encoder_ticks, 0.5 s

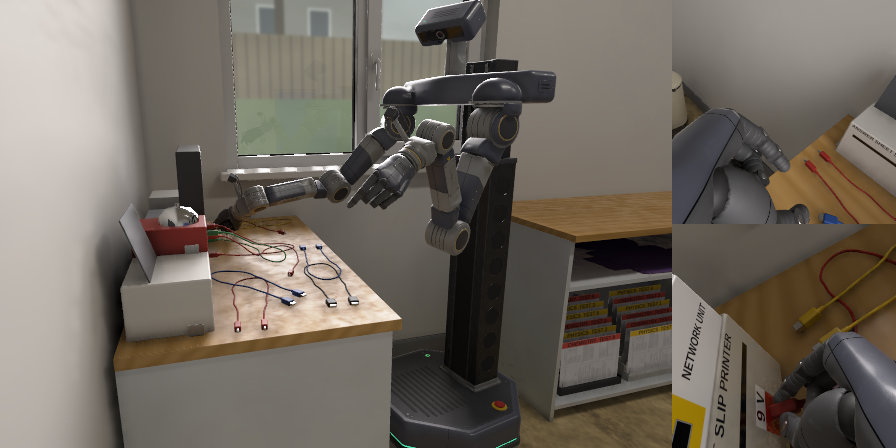R joints 25 48 -45 45 -27 -72 169, 679 -445 803, 80 -35 -48, -50 -83 -23, 0, tips 4 43 120, 16 60 126, 7 45 63, -10 43 56, -22 42 51. L joints -3 27 21 122 3 -91 47, 524 266 996, 57 -46 -68, -64 -77 -1, 19, tips 15 -23 124, 15 -71 125, 6 -43 74, -10 -40 66, -22 -39 59. Torso joints 521. Base. Camera 1008 1091 1175, -46 -86 -23, -88 47 0
2328,2592,1534,2562,1743,1230,3969,0,4,43,120,16,60,126,7,45,63,-10,43,56,-22,42,51,2019,2360,2291,3430,2085,1009,2580,19,15,-23,124,15,-71,125,6,-43,74,-10,-40,66,-22,-39,59,521,0,0,2048

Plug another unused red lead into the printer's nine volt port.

2342,2590,1513,2579,1755,1225,3977,0,15,32,122,16,61,124,7,44,70,-10,41,62,-21,40,56,2019,2360,2292,3431,2085,1009,2580,19,15,-23,124,15,-71,125,6,-43,74,-10,-40,65,-21,-39,59,521,0,0,2049
